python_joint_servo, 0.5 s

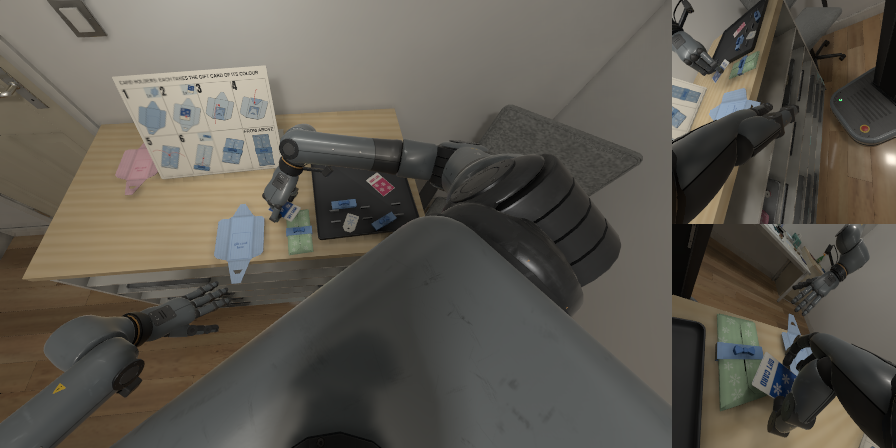R joints 24 48 -40 102 85 -66 -76, 490 -138 907, 16 6 -99, -29 96 1, 29, tips 17 16 108, 27 78 109, 6 45 63, -13 42 57. L joints 19 81 -66 132 52 -40 -20, 353 224 889, 5 26 -96, -18 95 25, 47, tips 71 -87 87, 34 -146 93, 6 -156 98, -22 -148 92. Torso joints 795. Base. Camera 100 -38 1529, 36 -28 -89, -61 -79 0
right.servo_j([0.420, 0.843, -0.706, 1.781, 1.479, -1.153, -1.321])
right.gripper.move(0.029)
right.move_thumb(0.017, 0.016, 0.108)
right.move_index(0.027, 0.078, 0.109)
right.move_middle(0.006, 0.045, 0.063)
right.move_ring(-0.013, 0.042, 0.057)
left.servo_j([0.334, 1.419, -1.147, 2.302, 0.908, -0.698, -0.350])
left.gripper.move(0.047)
left.move_thumb(0.071, -0.087, 0.087)
left.move_index(0.034, -0.146, 0.093)
left.move_middle(0.006, -0.156, 0.098)
left.move_ring(-0.022, -0.148, 0.092)
torso.move(0.795)
base.move(0.000, 0.000, 0.000)

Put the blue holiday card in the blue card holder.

right.servo_j([0.330, 0.647, -0.817, 1.891, 0.808, -0.935, -0.500])
right.gripper.move(0.014)
right.move_thumb(0.017, 0.020, 0.107)
right.move_index(0.026, 0.073, 0.108)
right.move_ring(-0.013, 0.041, 0.057)
left.servo_j([0.334, 1.420, -1.147, 2.302, 0.908, -0.697, -0.350])
left.move_middle(0.006, -0.157, 0.097)
left.move_ring(-0.023, -0.148, 0.093)
